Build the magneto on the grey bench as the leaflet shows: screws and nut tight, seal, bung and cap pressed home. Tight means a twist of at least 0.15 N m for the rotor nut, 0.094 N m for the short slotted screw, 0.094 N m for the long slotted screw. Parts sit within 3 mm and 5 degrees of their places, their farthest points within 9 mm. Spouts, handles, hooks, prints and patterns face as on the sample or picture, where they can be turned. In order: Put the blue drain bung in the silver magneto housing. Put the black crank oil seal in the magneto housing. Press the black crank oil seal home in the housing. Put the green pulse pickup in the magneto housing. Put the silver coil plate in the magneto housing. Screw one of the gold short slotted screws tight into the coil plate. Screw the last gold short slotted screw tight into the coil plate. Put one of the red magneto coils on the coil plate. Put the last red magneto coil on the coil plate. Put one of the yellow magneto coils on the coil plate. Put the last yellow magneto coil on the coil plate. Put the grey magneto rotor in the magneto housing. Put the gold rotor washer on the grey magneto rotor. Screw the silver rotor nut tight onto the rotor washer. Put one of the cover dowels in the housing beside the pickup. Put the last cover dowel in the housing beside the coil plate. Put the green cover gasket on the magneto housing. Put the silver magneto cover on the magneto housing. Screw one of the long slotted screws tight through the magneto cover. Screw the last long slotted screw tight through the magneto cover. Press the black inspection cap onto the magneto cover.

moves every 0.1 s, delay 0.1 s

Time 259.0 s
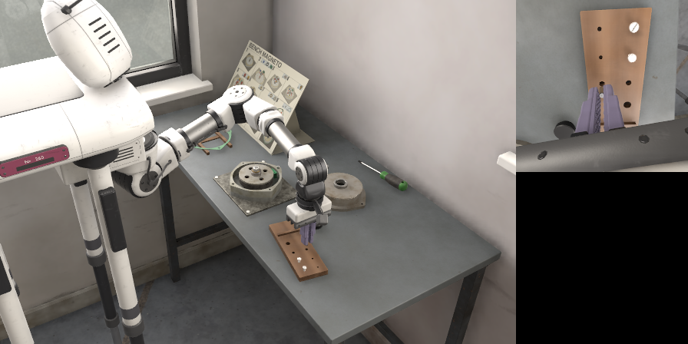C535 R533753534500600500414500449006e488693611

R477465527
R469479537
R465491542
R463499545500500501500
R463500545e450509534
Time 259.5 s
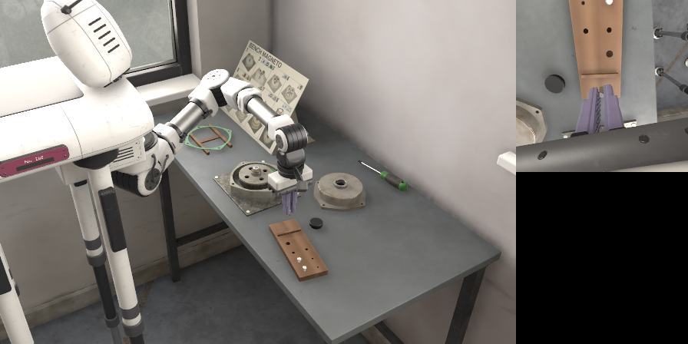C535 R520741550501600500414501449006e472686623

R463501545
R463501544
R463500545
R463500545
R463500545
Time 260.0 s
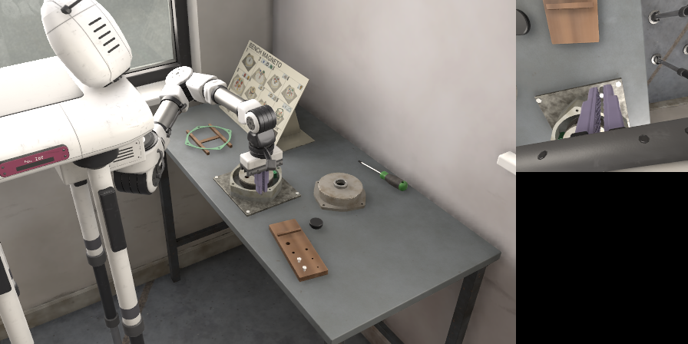C535 R501741574501600500414501449006e444691639

R464501544
R468502539
R473506533
R479512526e460509498
R484517519e466500496
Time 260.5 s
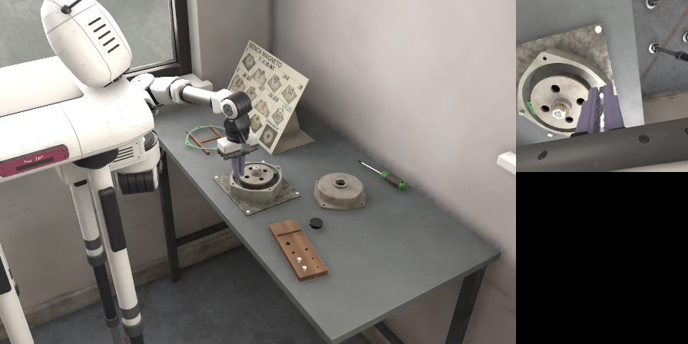C535 R484743594500600500414500449006e414699644

R490518512e479499496
R495516506e488503499
R499511502
hold
hold
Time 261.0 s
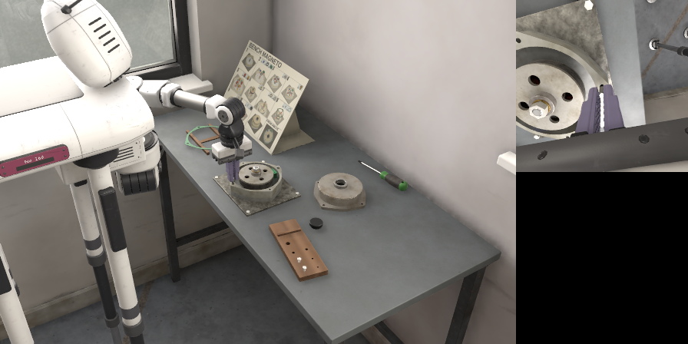C535 R481750598500600501414500449006e404700643

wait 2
R500501500
R500502501
R499506501
R499508500
R500509500
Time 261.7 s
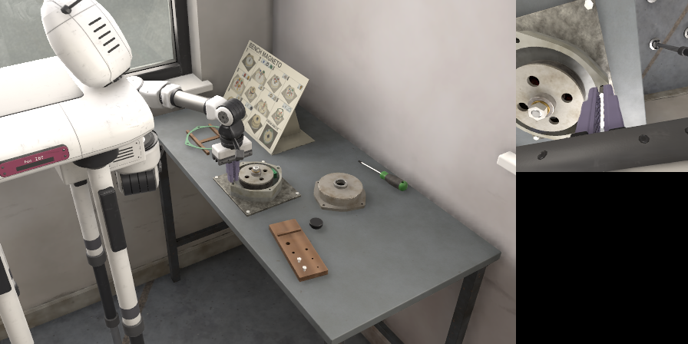C535 R481751598500600501414500448006e403701643

R500509500
R500508500
R500507500
hold
hold
R500504500
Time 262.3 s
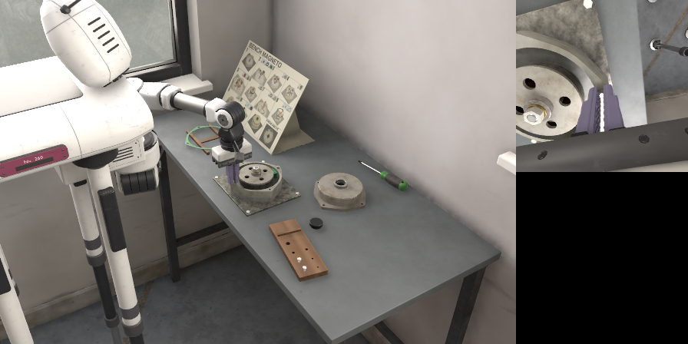C535 R481753598500600501414500448006e403702643

R500501500
R500500500
R500500500500500500510
R500500500500500500507
hold
hold
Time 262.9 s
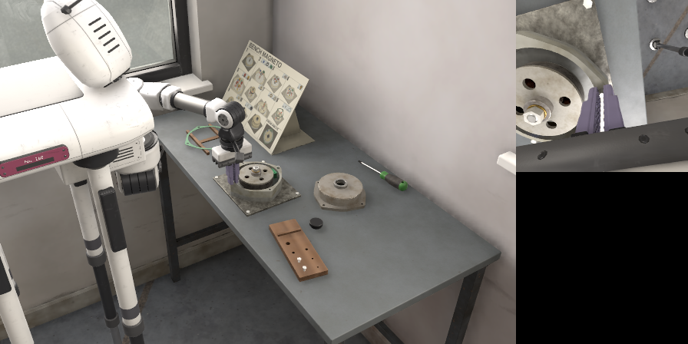C535 R481753598500600501414500448007e403702643

R500499500
R500497500
R500494500
R500493500
R500493500
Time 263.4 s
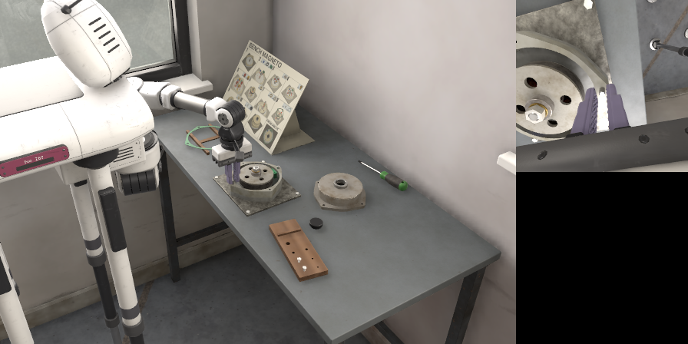C535 R481752598500600501414500448013e403701643

hold
R500498500
hold
R500500500500500500487
hold
hold
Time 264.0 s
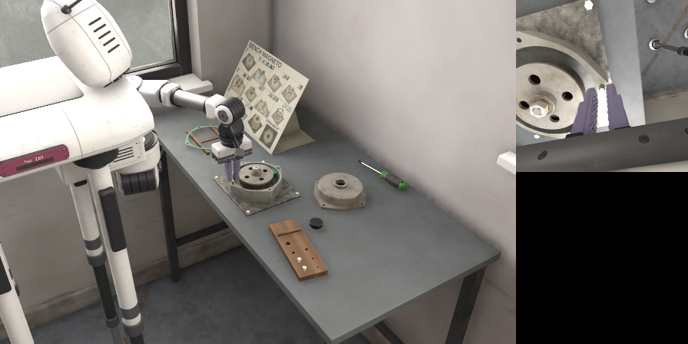C535 R481750598500600501414500449013e403700642

hold
hold
hold
R500501500
R500504500
R500506500
